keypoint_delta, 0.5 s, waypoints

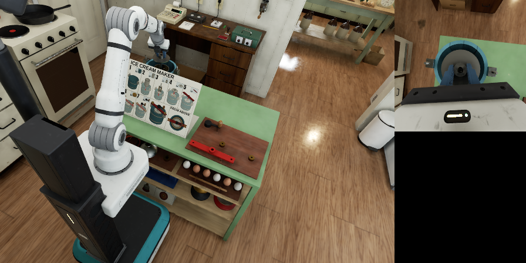R -130 723 1253, 9 90 42, 98 0 -20, 30. Base. Camera 1751, 8 73 68, 99 -11 0

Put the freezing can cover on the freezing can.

R500544500529501495472501507 B500500500
